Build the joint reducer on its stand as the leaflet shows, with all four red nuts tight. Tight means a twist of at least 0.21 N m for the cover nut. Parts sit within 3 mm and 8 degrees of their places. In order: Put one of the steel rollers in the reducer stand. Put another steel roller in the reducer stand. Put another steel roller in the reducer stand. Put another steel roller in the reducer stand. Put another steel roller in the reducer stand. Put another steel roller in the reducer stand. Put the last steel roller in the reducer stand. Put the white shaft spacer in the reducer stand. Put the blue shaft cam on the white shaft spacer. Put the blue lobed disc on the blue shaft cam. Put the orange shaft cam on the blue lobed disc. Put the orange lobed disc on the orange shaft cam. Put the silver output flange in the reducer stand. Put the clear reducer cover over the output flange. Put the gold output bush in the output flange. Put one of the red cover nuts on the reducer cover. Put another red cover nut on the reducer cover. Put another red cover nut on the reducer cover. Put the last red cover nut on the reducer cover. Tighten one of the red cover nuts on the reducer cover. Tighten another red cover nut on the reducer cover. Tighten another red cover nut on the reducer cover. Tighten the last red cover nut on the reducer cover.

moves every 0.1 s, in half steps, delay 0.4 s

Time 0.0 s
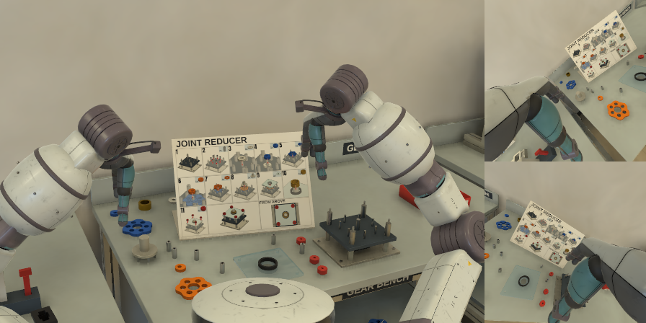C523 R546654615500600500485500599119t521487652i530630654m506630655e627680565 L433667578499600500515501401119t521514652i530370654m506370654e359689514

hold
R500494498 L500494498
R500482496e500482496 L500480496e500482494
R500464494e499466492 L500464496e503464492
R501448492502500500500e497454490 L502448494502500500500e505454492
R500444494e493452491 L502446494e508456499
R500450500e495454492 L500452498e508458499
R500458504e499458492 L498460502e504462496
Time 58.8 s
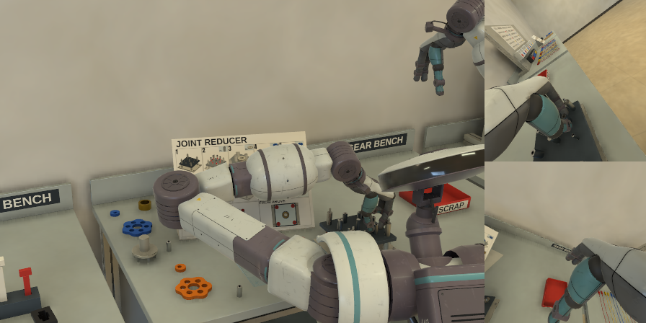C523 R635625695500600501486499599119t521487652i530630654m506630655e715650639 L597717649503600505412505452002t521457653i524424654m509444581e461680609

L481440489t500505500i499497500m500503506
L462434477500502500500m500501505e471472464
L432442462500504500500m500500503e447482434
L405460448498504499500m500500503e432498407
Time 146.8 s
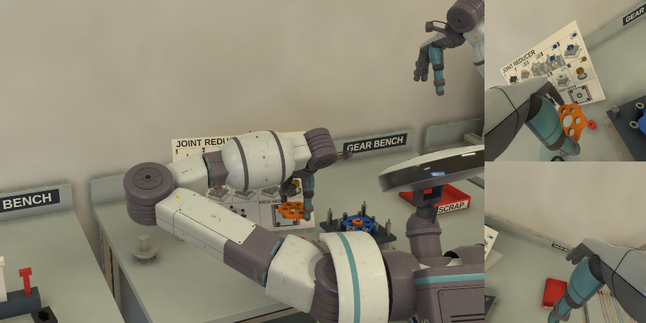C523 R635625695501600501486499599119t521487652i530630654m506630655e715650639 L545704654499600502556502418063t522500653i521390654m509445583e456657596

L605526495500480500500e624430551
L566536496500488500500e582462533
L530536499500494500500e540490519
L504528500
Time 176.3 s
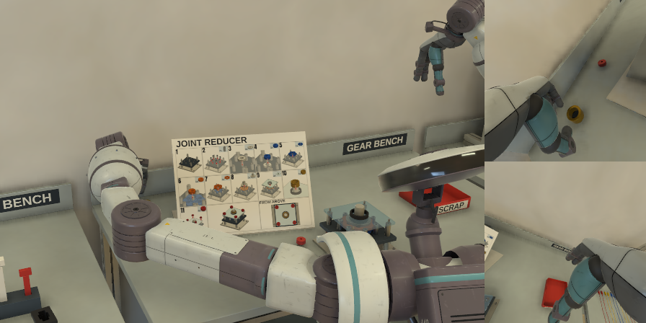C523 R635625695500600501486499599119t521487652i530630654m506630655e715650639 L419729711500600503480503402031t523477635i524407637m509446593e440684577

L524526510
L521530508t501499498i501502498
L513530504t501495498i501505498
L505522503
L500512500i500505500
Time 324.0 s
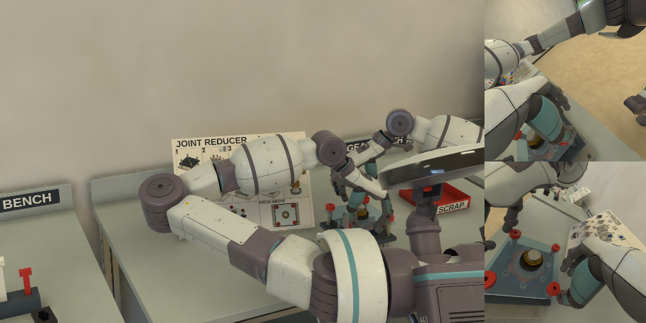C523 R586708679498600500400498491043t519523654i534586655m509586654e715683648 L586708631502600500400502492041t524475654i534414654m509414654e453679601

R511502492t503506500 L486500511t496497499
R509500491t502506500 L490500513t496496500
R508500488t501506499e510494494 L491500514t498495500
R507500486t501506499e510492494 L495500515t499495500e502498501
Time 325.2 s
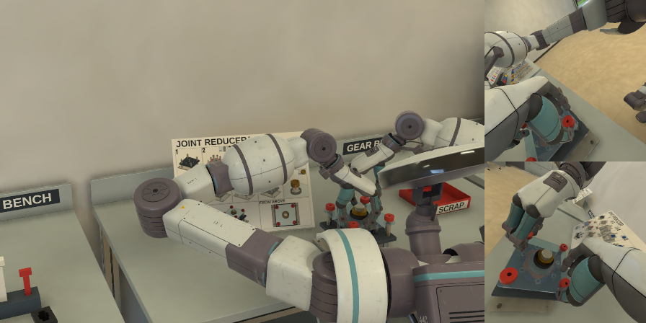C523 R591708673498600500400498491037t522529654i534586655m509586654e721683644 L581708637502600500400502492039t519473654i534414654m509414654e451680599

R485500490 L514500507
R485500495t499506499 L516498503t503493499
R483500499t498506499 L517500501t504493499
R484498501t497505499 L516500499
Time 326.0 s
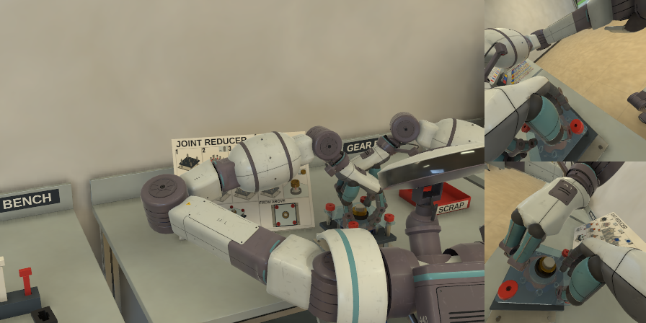C523 R586708670498600500400498491032t524533653i534586655m509586654e718682646 L586708640502600500400502493032t519466652i534414654m509414654e455680605

R485500513t495498500 L514500489t505503501
R488500516t494496501 L511500485t505504501e502488501
R491502518t495494501 L509500482t504505501
R496502518t495493501e491496505 L505500480t504506501
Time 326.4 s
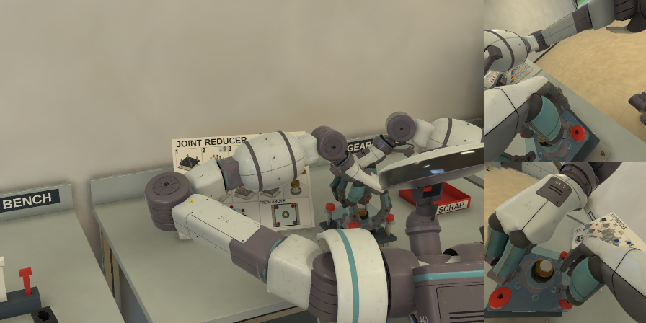C523 R583708670498600500400498491031t524535652i534586655m509586654e715682648 L589708640502600500400502493031t521465652i534414654m509414654e457679607

R500502520t496492501e495492502 L502502481t503507501
R503502521t496491501e497498501 L497502483t502507501
R508502521t497490501 L494502484t501508501
R511504519t498490501 L490504484t500508501
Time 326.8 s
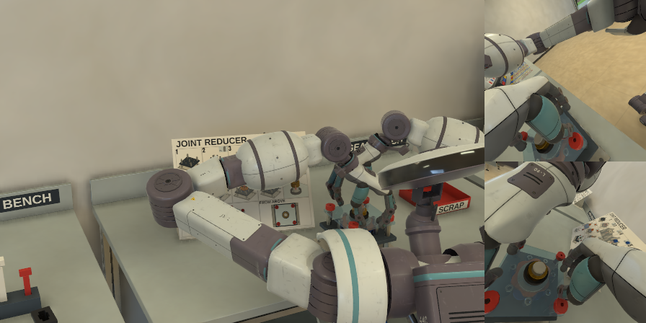C523 R581708673498600500400498491031t521535652i534586655m509586654e713682650 L591708637502600500400502493031t523465652i534414654m509414654e458677607

R513504515t499489502 L489502486t498509502
R511504510t501488502 L490502493
Rt503489502 Lt496508501
Rt505490501 L497502501t495508501
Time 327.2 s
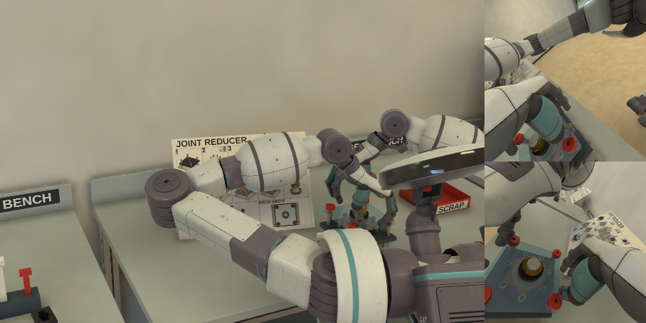C523 R581708677498600500400498491032t518534652i534586655m509586654e712682650 L590708633502600500400502492033t525467653i534414654m509414654e456677606

Rt507494501 Lt494508500
Rt508495501 Lt494508500
R503502499t509496501 L493502501t493508500
R508502502t510497501 L489502499t492508500
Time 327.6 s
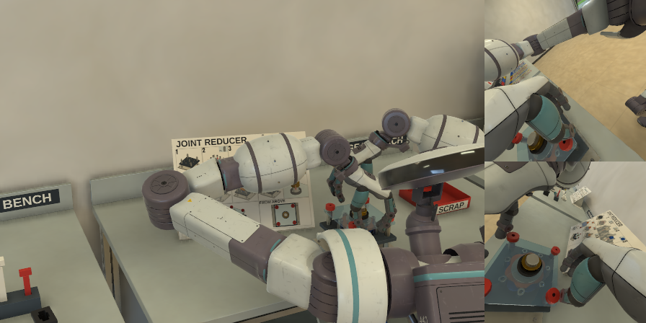C523 R583708678498600500400498491039t515527653i534586655m509586654e713682650 L589708632502600500400502492036t525469654i534414654m509414654e456677605

R514502502t510498501 L484502497
R516502503t510498500 L481502498t491509501
R517502501t510498500 L480502500
R516502499t510498500 L481502502t490508500
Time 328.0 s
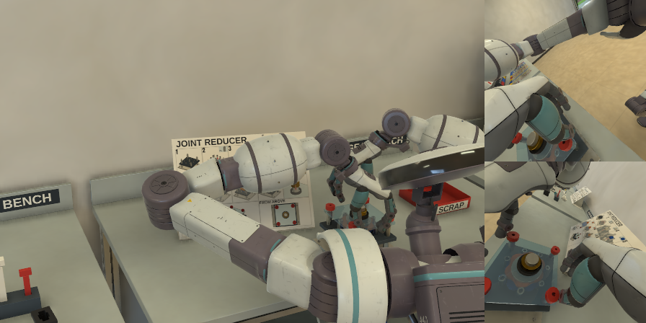C523 R583708678498600500400498490039t517527653i534586655m509586654e713682649 L589708632502600500400502492035t525469653i534414654m509414654e455678604

R515500496t510498501 L483500503
R514500493t509500501 L484500506
R515500492t509502500 L484500510t492502499
R514500489t508503500 L485500513t492499499
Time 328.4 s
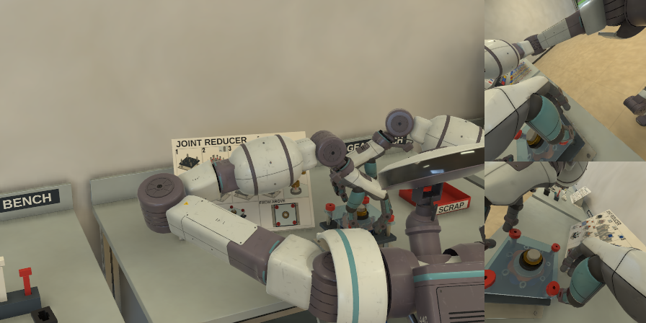C523 R586708679498600500400498491039t520527653i534586655m509586654e715683648 L586708631502600500400502492040t523474654i534414654m509414654e453679601

R510500487t507504500 L488500512t495496499
R508500488t503506499 L490500511t498494500
R509500486t501507499 L490500511t501493500
R509500486t500507499 L491500514t502493500
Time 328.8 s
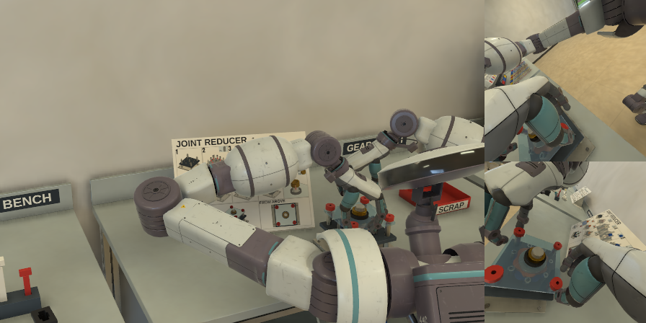C523 R589708678498600500400498491042t526524654i534586655m509586654e718684647 L583708632502600500400502492045t517479653i534414654m509414654e451680599

R508500488t498507499e513492491 L492500512t502493499
Rt498505499e506494496 Lt503494499
Rt497504499 Lt503495499e497492496
L500500500t503496500
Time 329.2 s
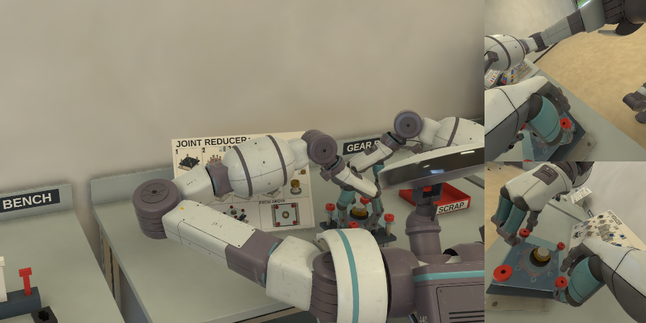C523 R591708676498600500400498491038t527528654i534586655m509586654e720684645 L581708634502600500400502492040t516474654i534414654m509414654e450681598

Rt497502500 Lt504496500
hold
R500500500500488500500t497502500 L498500499500492500500t504496500
R504500500500464500500 L496500498500476500500
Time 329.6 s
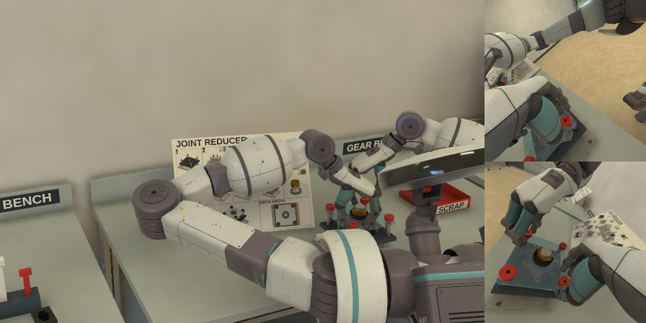C523 R592708675498600500400498491035t524531653i534586655m509586654e721683644 L580708635502600500400502492036t519470653i534414654m509414654e450680597

R508500502500442500500t498502500 L493500497500460500500t504497499
R507502503500426500500e444518533 L492500498500450500500t503497499
R505502503500420500500t499499500e434512537 L495500497500446500500t502499499
R503502504499418497500t500498500 L496498498500446500500t499502500
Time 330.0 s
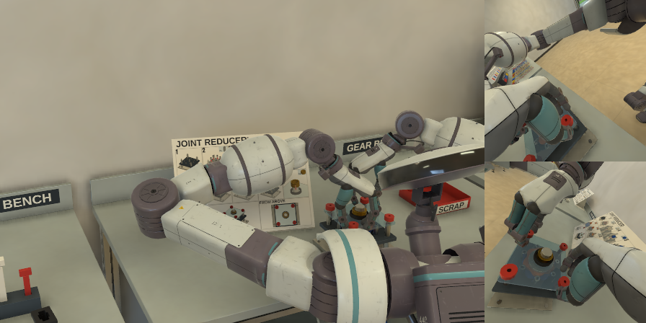C523 R593708675498600500403498475034t521532653i534586655m509586654e719684646 L579708635502600500402502482035t521469653i534414654m509414654e449679596

R501500503499422497500t501503500i500496500m500497500 L496500498500448500500t498500501i500502500m500503500
R497500501499426497500t501505500i500495500m500494500e422500534 L498500499502452501500t498496501i500506500m500507500
R497502501499444497500i500495500m500495500 L501500498503462499500t499497500i500509500m500505500
R500500500501470498500t500504500i500494500m500495500 L503498499503480499500t500496500i499504500m500505500
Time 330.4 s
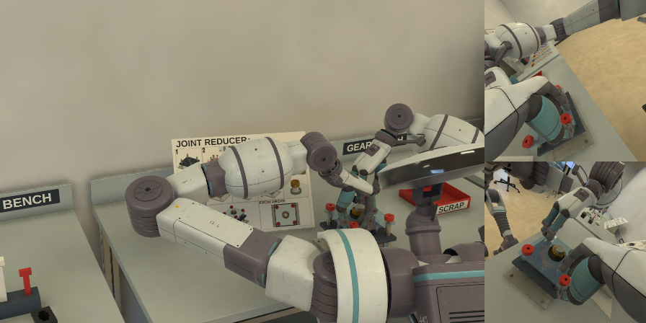C523 R594708675497600499426498433035t520531653i534586655m509586654e707688652 L578708635501600500413501450033t523467652i534414654m509414654e447674591

R502500501t500499500i500494500m500495500 Lt500496500i499504500m500505500
Rt500502500i500499500m500499500
Rt501509498i499498499m500498499 Lt500497499i500501500m500501499
Rt501513497i499497498m500496498 Lt501489496i499505498m499504497
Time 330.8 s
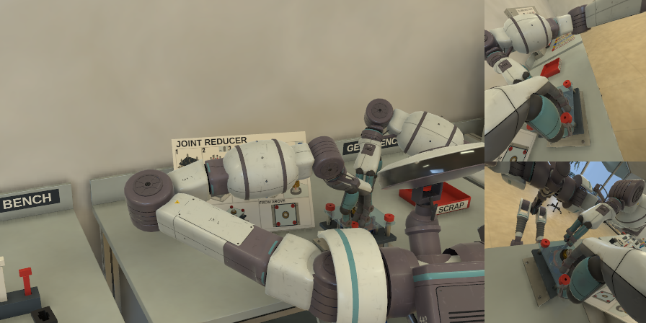C523 R594708675498600498458498409023t521536653i534579655m509579654e696689657 L578708635502600501430502429023t522464653i534421654m509421655e447671591

R500500500498502499500t501509497m500497498 L500502500500504500500t502481494i499509497m499508496
R500500500500526500500t501510497i499496499m500496498 L500500500500526500500t502480494i499509497
R501500498501554498500t501512497i499495499m500495498e551496480 L500500500500554500500t502480494i499509497m500508497e496520494
R501498498500572500500t501513496 L499500502500572500500t501479494i498511497m500509497
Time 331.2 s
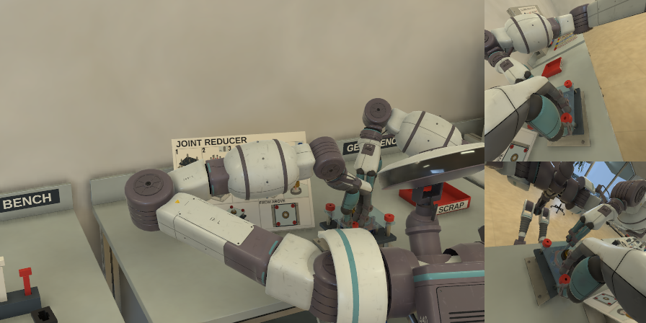C523 R594708676499600498458498409019t521539653i533578654m509579654e696689657 L578708635501600502429502429019t522463653i533423654m509423653e447671591

R501498498499580502500t502515495i499493497m499493497e580490463 L499500502500580500500
R503500499501586503500t504518495m499492497 L501500503498584499500
R501498498501588503500t505519494i499493497m499491496e582478453 L502500501498588499500t498481493m500507497
R500498500501590503500i499493498 L502500501498590499500t496482494i499511497
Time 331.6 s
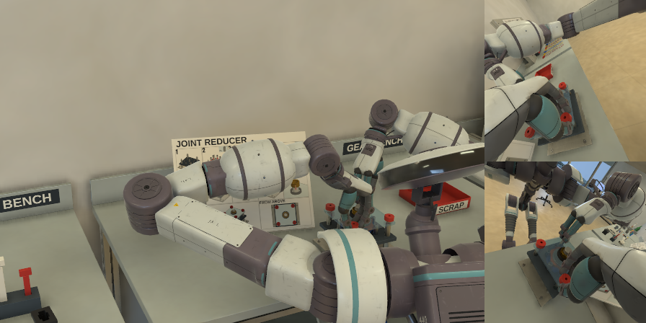C523 R594708675500600499432499427019t520539653i533577654m509579654e704688654 L578708635501600501411502455018t523461653i534423654m509424653e446675590

R500498500501592503500t507519494 L502500501500592500500t495483495i499510497m500505498e554530577
R501498498503590504500t508518494 L503502499499590502500t494484495
R501498498503586504500e540460466 L504502497499586502500t495485495m500504499e565514577
R499498497502582501500t504509498i499495499m500496499 L503502499499582502500t497492498i499505499m500502500
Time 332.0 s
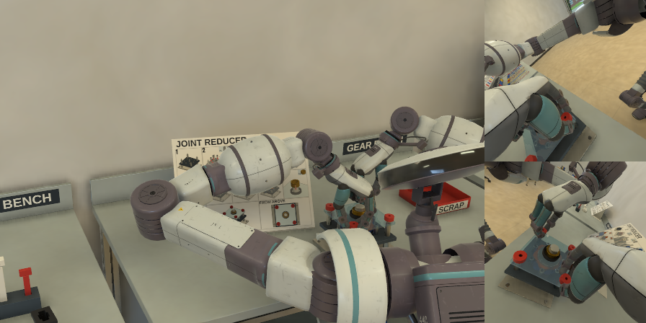C523 R594708675500600499402500480017t517540652i534577653m508578653e720684645 L578708635502600500401502515017t526461653i533422655m508425653e452682600

R498498499502576501500t499499500i500499500m500501500 L503502499499578502500t499500500i500499500m501500500
R497498501502558501500i500501500 L503502499498560504500i500498500m500499500
R498498499502526501500t502499500m500501500 L502502501500528504500t497500500m500500499e529496527
R501498498502494501500t502499500i500501499m500501500e504494495 L500502500500488504500t498500499i500498500m500499499
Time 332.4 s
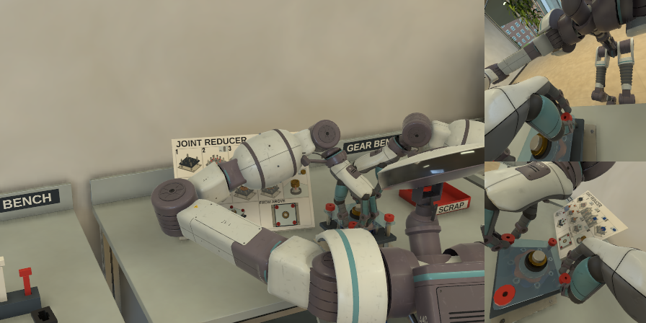C523 R594708675499600500408499540017t516541651i535577654m508578653e727676639 L578708635503600499427502569017t528462653i534423655m508425654e463687615

R501498498502470501500t502499500i500501499m500502500e507504494 L498500499499454502500t498501499
R500498500500454500500t502495500i500505500m500505500 L498500499499430502500t498504500i500495500m500494500
R499502502500446500500t503493501i499507501m500507501 L498500499500414500500t496507500i500494500m500491501
R501502503500442500500t504494501m501505501 L498500499500408500500t496507500e429480420
